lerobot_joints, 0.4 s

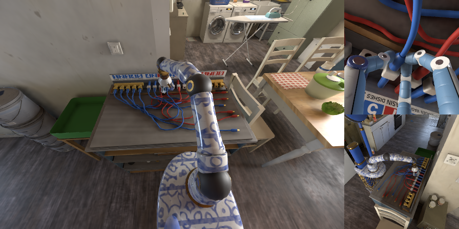R joints 0 54 31 59 -35 62 -55, 701 144 59, 24 -4 -97, 7 100 -2, 11, tips 0 -19 145, 11 6 142, 2 8 139. Torso joints 494. Base. Head -4 53. Camera 11 145 650, 60 -4 -80, -7 -100 0
{"j1.pos": -0.4, "j2.pos": 54.4, "j3.pos": 30.7, "j4.pos": 58.7, "j5.pos": -35.2, "j6.pos": 61.8, "j7.pos": -55.1, "grip.pos": 8, "thumb_x.pos": 0.0, "thumb_y.pos": -18.9, "thumb_z.pos": 145.4, "index_x.pos": 11.3, "index_y.pos": 6.4, "index_z.pos": 141.9, "middle_x.pos": 1.7, "middle_y.pos": 8.2, "middle_z.pos": 139.5, "t1.pos": 494.1, "forward.pos": 0.0, "left.pos": 0.0, "turn_left.pos": 0.0, "pan.pos": -4.0, "tilt.pos": 53.0}

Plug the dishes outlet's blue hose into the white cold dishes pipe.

{"j1.pos": -0.1, "j2.pos": 53.7, "j3.pos": 30.6, "j4.pos": 59.9, "j5.pos": -35.2, "j6.pos": 61.2, "j7.pos": -54.7, "grip.pos": 3, "thumb_x.pos": 0.0, "thumb_y.pos": -6.0, "thumb_z.pos": 139.4, "index_x.pos": -1.5, "index_y.pos": -1.8, "index_z.pos": 133.9, "middle_x.pos": 10.9, "middle_y.pos": 0.0, "middle_z.pos": 131.4, "t1.pos": 494.1, "forward.pos": 0.6, "left.pos": 0.1, "turn_left.pos": 0.0, "pan.pos": -4.0, "tilt.pos": 53.0}
